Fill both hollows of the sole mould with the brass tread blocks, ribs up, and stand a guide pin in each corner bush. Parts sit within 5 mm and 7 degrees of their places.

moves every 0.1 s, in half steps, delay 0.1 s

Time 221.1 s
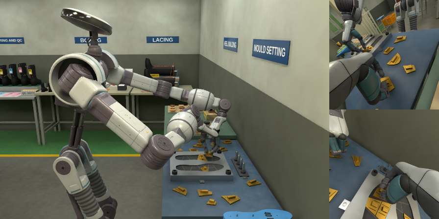C515 R564661624498600498600502495006t521546653i533572655m509572654e492618520 L582674687500600500552500585007t524462633i527422635m509446592e496590724

hold
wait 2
R500500500
R503502501499502498500
R504506505501502496500
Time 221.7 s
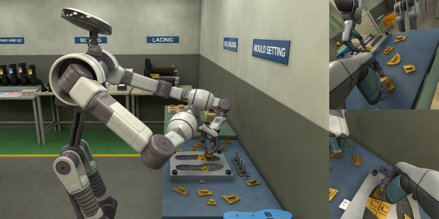C515 R564661624498600498600502495006t521546653i534572654m509572654e492618521 L582674687500600500552500585007t524462633i527422635m509446592e496590724

R504510505
R501510502499500498500
R500510500
R500510500
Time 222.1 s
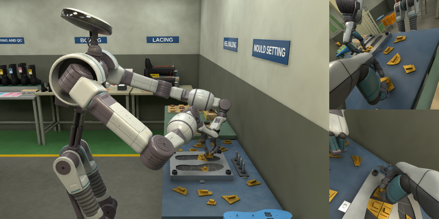C515 R565663625500600497600500494006t521546653i534572654m509572654e491619521 L582674687500600500552500585007t524462633i527422635m509446592e496590724

R500510500
R500508500
R499506503
R496502506
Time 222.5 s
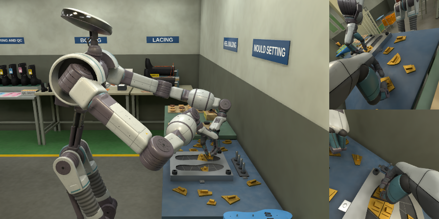C515 R565665625500600497600500494006t521546653i534572654m509572654e490620521 L582674687500600500552500585007t524462633i527422635m509446592e496590724

R492498507
R492498507
R494498506
R497502503
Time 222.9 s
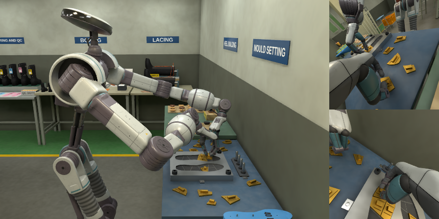C515 R563666626500600497600500494006t521546653i534571654m509572654e490621522 L582674687500600500552500585007t524462633i527422635m509446592e496590724

R498506501
hold
hold
L500502500
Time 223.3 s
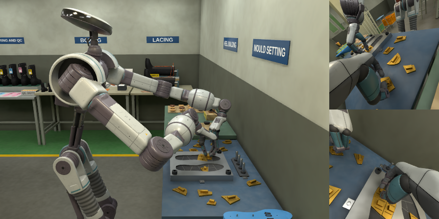C515 R563666626500600497600500494006t521546653i534571654m509573654e490621522 L582674687500600500552500585007t524462633i527422635m509446592e496590724

L500506500500504500500
L502508499500508500500
L502508499
L501508502
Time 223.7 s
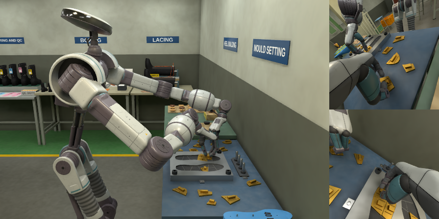C515 R563666626500600497600500494006t521546653i534571654m509573654e490621522 L583675687500600500555500583007t524462633i527422635m509446592e497591722

L499510503
L501510502
L500510500
L500510500
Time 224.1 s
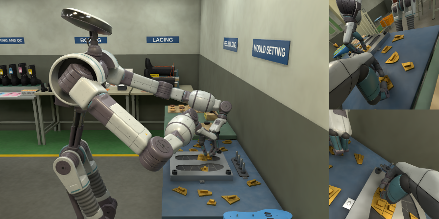C515 R563666626500600497600500494006t521546653i534571654m509573654e490621522 L583677687500600500555500583007t524462633i527422635m509446592e497592721

L500510500
L500508500
hold
L500502500
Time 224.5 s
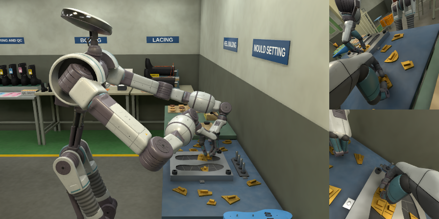C515 R563666626500600497600500494006t521546653i534571654m509573654e490621522 L583679687500600500555500583007t524462633i527423635m509446592e497593721

Lt500496500i500504500
Lt500495500i500505500
Lt500499500
Lt500502500i500504501
Li500504501
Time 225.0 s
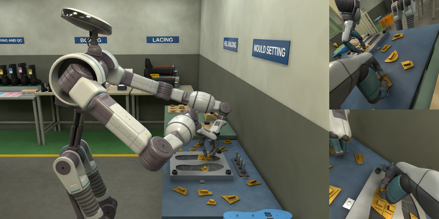C515 R563666626500600497600500494006t521546653i534571654m509573654e490621522 L583679687500600500555500583002t524460633i527428635m509446592e497593721

Li500504501
Li500505500
Lt500496499i500501499
Lt501492497i501503497m500500497
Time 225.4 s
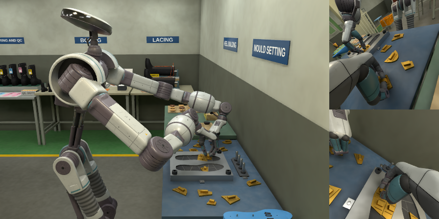C515 R563666626500600497600500494006t521546653i534571654m509573654e490621522 L582679687500600500555500583002t524462634i527432635m509446592e497593721

Lt501488496i501506496m500501496
Lt502489496i502508496
Li502509496m500500496
Lm500500496
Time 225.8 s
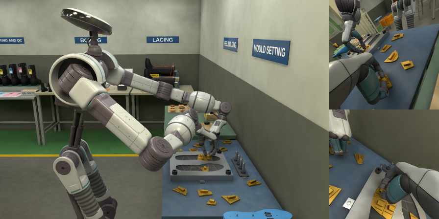C515 R563666626500600497600500494006t521546653i534571654m509573654e490621522 L582679687500600500555500583000t524459633i528431635m509447588e497593721

Lm500500496
Rt504526490i497487495 Lm500500496
Rt502512496i499494498m500494497
R501500502t500499500i501500500m500499500 Lm500500496
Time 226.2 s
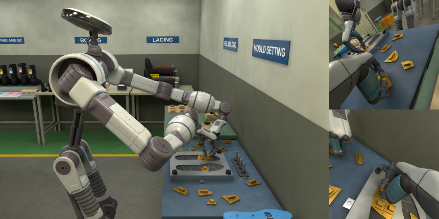C515 R563666626500600497600500494006t521546653i533572654m509573654e490621522 L583679687500600500555500583000t524459633i528431635m509446583e497593721

Ri501500500m500501500
Ri500501500
Rt500500499m500501500 L499498498499498498500m500498498
R500498500t500499500i499502500m500501500 L499488496499496498500
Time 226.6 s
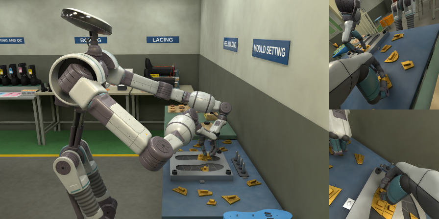C515 R563666626500600497600500494010t521543653i534573655m509574654e490621522 L583679687500600500555500583000t524459633i528431635m509447580e497593721

R500496500t500496500i500505500m500504500 L495468480499486498500
R500492500m500504499 L488440460499470498500e465482563
R499484498i500502500m500502500 L477430436497452497500e447482583
R498476494500498500500t501498500e507486489 L471434417494438496500e435488587
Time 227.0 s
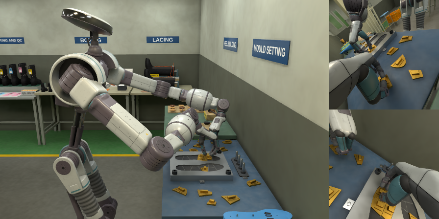C515 R563664626500600497600500494018t520540653i534578655m509578654e490621522 L580669679501600500537500593000t524458633i528431636m509445579e490590733

R495478474500492500500e500482464 L466456404494430494500e432498577
R493486443500484500500e485482429 L466476399493428492500e435502563
R492496418502476499500e470480403 L468492405493432492500e449502548
R491498408503472501500e462474393 L472496415494440494500e465498534
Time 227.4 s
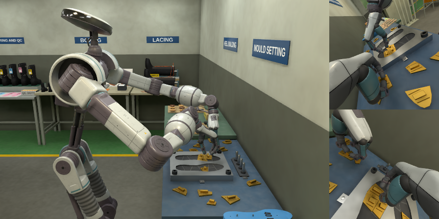C515 R562661616501600498600499505019t521538653i534577655m509578654e488617509 L574663660506600500487501599000t524458633i528431636m509445579e478589746

R489500404501472502500e456468393 L474496422494446494500
R488500407501472502500e452464396 L474498426495448493500e480514509
R489502408503472501500e450462401 L475500428497450492500e479544495
R488504407503472501500e450460405 L474502426498450494500e480570480
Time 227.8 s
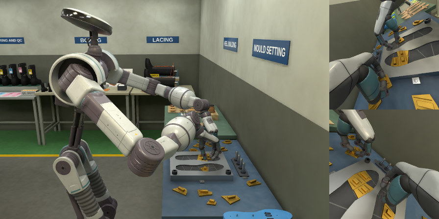C515 R560661597501600498597499526019t521538653i534577655m509578654e479609488 L568663644510600501451504587000t524458633i528431636m509445579e474593747

R489502402501470502500e446452409 L477500423500448494500e488576466
R489500398501468502500e443446412 L476498419502444493500
R489500391503468501500e440440413 L476498415501440491500
R485502380503464501500 L471500406503434490500
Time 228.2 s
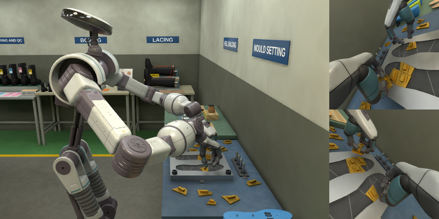C515 R557661575502600499588499547019t521538653i534577655m509578654e467598469 L563663628512599506421506561000t524458633i528431636m509445579e473608738

R486502369501460504500 L470502398504428492500
R487500362501458504500 L470498392506426492500
R487504362503460501500 L472500397506428494500e537576341
R487512367503460501500 L472502408507436495500
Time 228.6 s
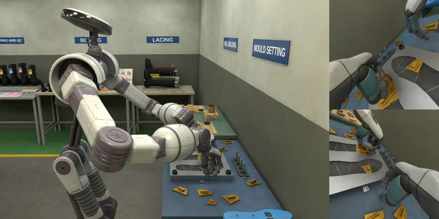C515 R555661551501600499573500568019t521538653i534577655m509578654e457587457 L558663610511599512403508521000t524458633i528431636m509445579e477623718

R487518373503462501500 L478506427507448495500
R488528388501466504500 L483514453508466497500
R490532406501472502500 L491516475506482498500
R494524441501480502500 L499510492
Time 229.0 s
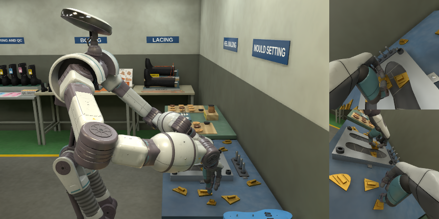C515 R552666524501600501551499586019t521538653i534577655m509578654e445581449 L553665597508598519401510488000t525458633i528431636m509445579e481634690

R496514470499490503500
R499506492 Li501510494
hold
R498502501500500500500
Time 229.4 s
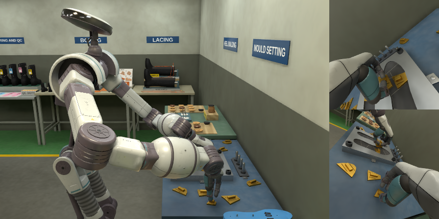C515 R551668520500600500547500588019t521538653i534577655m509578654e445581449 L554666597508598520401511488000t524458633i527431636m509445579e481634690

hold
hold
Ri500501500
Rt500492502i499511503m499494496
Rt500475503i498529503m498480478
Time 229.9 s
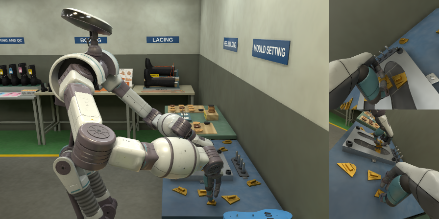C515 R551668520500600500547499588019t521538653i534578655m509578654e445581449 L554666597508598520401511488000t524458633i527431636m509445579e481634690

Rt500461501i495541500m499479458
Rt501459497i492537496m501484452
Rt500471496i493524495m501495466
Ri493511497m501499485
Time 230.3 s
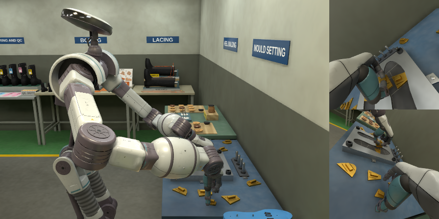C515 R551668520500600500547500588072t522496654i527623655m508553605e445581449 L554666597508598520401511488000t524458633i527431636m509445579e481634690

Rm500500494
Rm500501495
Rm500501496
hold
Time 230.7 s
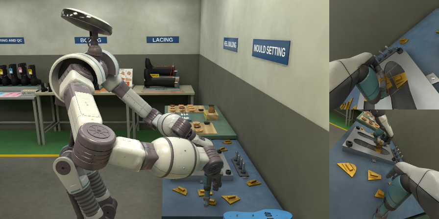C515 R551668520500600500547500588085t521486652i522630653m508554594e445581449 L554666597508598520401511488000t524458633i527431636m509445579e481634690

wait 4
Rt500502501i499492502 L499500498500502500500
R500502500t500505501i499488502 L501502497501508504500
Rt500508501i500487501 L501506497502512506500
Rt500510501i500489500 L502508499501510504500t500492497
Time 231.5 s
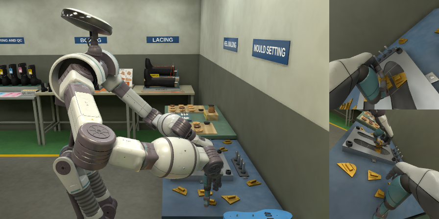C515 R551669520500600500547500588077t521489653i521619655m508554593e445581449 L554666596507598520401509492000t524458633i527431636m509445579e482633690

Rt500511501i500490500 L500512500
R500500500i500490500 L500510500
Ri500489500 L499510498
Rt500502498i500489500 L500506500
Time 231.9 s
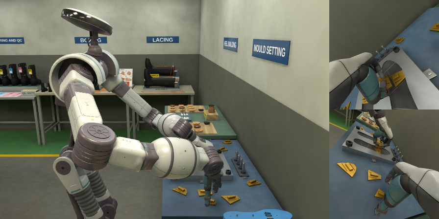C515 R551669520500600500547500588058t521502655i521606655m508554593e445581449 L554669596507598520400508495000t524458633i527431636m509445579e481634691

Rt500505499i500489500 L500506500
Rt500508499i501489500 L497502497e503498501
Rt500510500i501489500 L495500491e504498499
Rt500511500i501489500 L495498491
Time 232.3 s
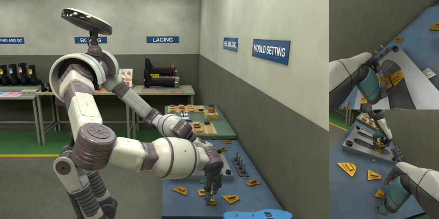C515 R551669520500600500547500588044t521509653i522592655m508554593e445581449 L553670596507598520400508495000t524458633i527431636m509445579e481634691

Rt500511500i501489500 L496498495497500499500
Rt500511500i500495500 L497500499489500500500
Rt500511500i501495500 L499504503483500500500
Rt500511500i500496500 L499504504481500500500
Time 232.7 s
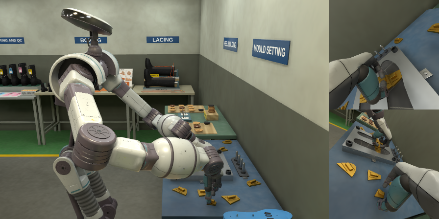C515 R551669520500600500547499588026t521522653i523581655m509554593e445581449 L553670595507599516401508494000t524458633i527431636m509445579e479635693

Rt500511500 L499506504483500500500
Rt500511500i500498500 L501504504485500499500
Rt501503499i501495499 L499508504487500498500
Rt501510497i502487496m500500497 L499506504491500499500
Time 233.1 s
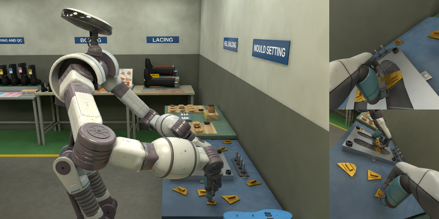C515 R551669520500600500547499588010t521535653i523577655m509554593e445581449 L553671595508600504401508493000t524458633i527431636m509445579e475637697

Rt500501500i500501500m500500501 L499506503
Rt499501501m500500501 L500504500
Rt500499501
Rt501506498i501494498m500500499
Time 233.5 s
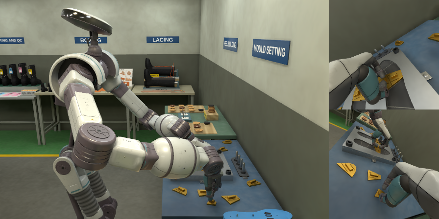C515 R551669520500600500547499588007t521538653i524576654m509554593e445581449 L553672595508600501401508493000t523458633i527431635m509445579e474637698

Rt502516495i503483494m500499496
Rt500502500i500499500m500500499
R502502499t500504500i500499500m500500498
R503506501i499502501m500500496
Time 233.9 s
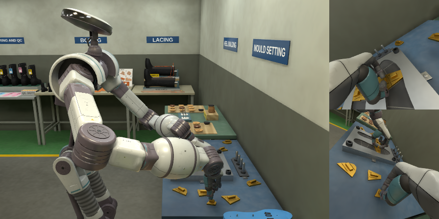C515 R551669520500600500547500588000t522546651i525569652m509554591e445582449 L553672595508600501401508493000t523458633i527431635m509445579e474637698

R503508501t499494502i499507502m500500502
R502510499m500500503e504496501
R501512497i499507502m500500503
R502512499m500500502
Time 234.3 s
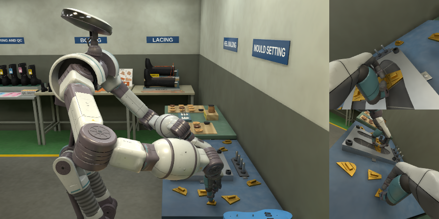C515 R551671520500600500547500588004t521541653i524575655m509554592e446582450 L553672595508600501401508493000t523458633i527431635m509445579e474637698

R500512500
R500510500
R500506500
hold
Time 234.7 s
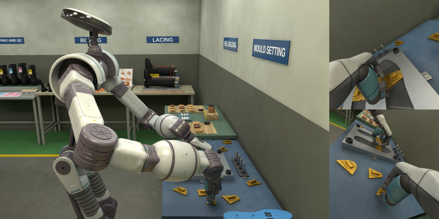C515 R552673520500600500547499588006t521539653i524577655m509554593e446583450 L553672595508600501401508493000t523458633i527431635m509445579e474637698

R500502500497500499500t500502500i500498500
Rt500506500i500495500
R500502500500500500500
Rt500505500i501494500
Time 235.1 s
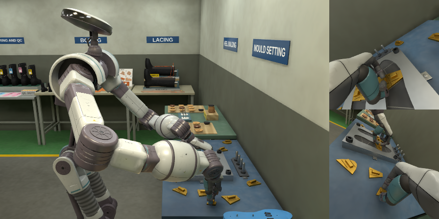C515 R552673520501600499547500588002t521542653i524574655m509554593e446582450 L553672595508600501401508493000t523458633i527431635m509445579e474637698

Rt500499500i501494500
Rt501505498i501495498m500500499
R500502500t501511497i501492497m500500496
Rt502516495i502489495
